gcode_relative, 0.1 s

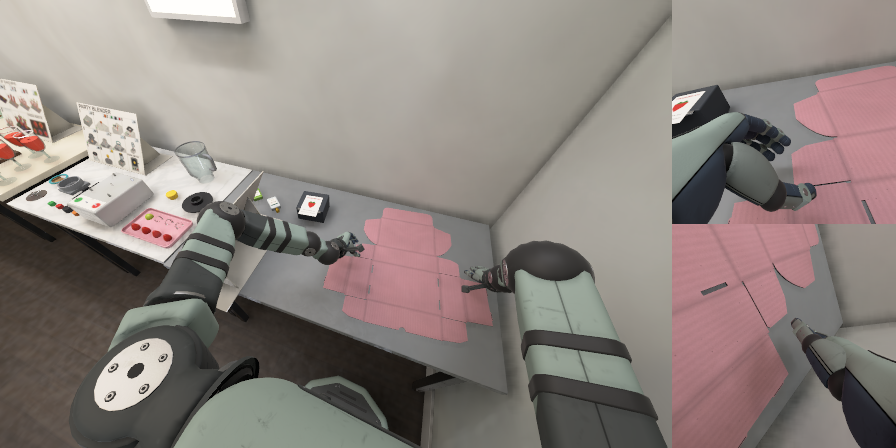R 584 -295 854, -16 -29 -94, 97 13 -21, 25, tips 46 87 63, 22 121 81, 4 129 85, -15 122 82. L 586 133 869, 28 -51 -82, -88 -48 0, 48, tips 12 -9 104, 17 -69 105, 4 -69 105, -11 -70 102. Base. Head 22 50. Camera 127 30 1560, 59 24 -77, 37 -93 0

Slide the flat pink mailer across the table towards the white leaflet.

T1 G91 G1 X0.3 Y0.9 Z-9.2 A0.0 B0.0 C0.0 S25.1
T2 G91 G1 X-1.2 Y-0.1 Z-9.3
